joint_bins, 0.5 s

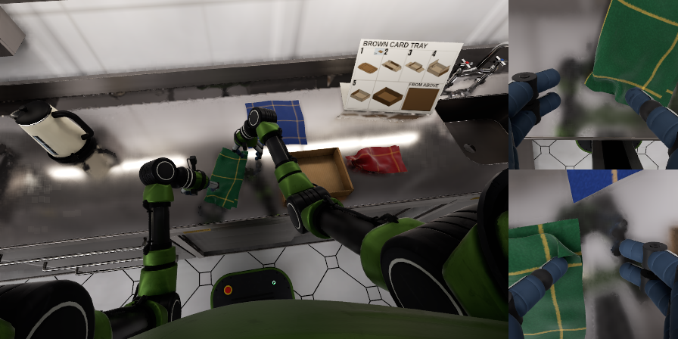R joints -12 25 68 32 -79 112, 617 -66 26, -3 -10 -100, -22 -97 10, 46, tips 0 -32 145, 12 31 146, -12 31 147. L joints -3 -5 115 41 -98 94, 460 126 87, 20 -2 -98, -9 -100 0, 57, tips 0 38 146, 12 -37 147, -12 -37 147. Torso joints 760. Base. Camera 99 -9 847, 48 -7 -88, -15 -99 0

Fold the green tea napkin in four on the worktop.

128 128 128 128 128 128 92 128 128 128 128 128 128 128 128 128 117 139 117 104 162 194 118 128 128 128 128 128 128 128 128 128 128 128 128 128
